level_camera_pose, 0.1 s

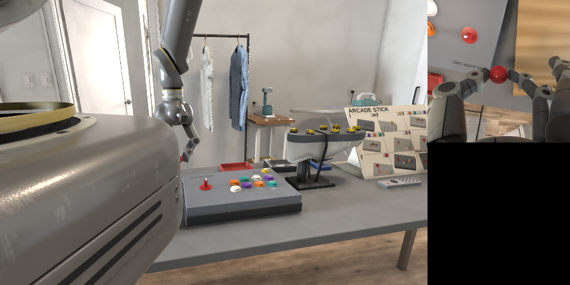R -119 221 634, 0 100 0, -93 0 -38, 28, tips 0 -27 175, 30 95 176, 0 24 178, -30 97 176. Base. Camera 377, 0 27 96, 100 2 0
R470555409500600500407500462028t500500500i500500500m500500500r500500500 B500500500

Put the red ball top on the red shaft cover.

R482552405500600500410500456014t500514496m500478492
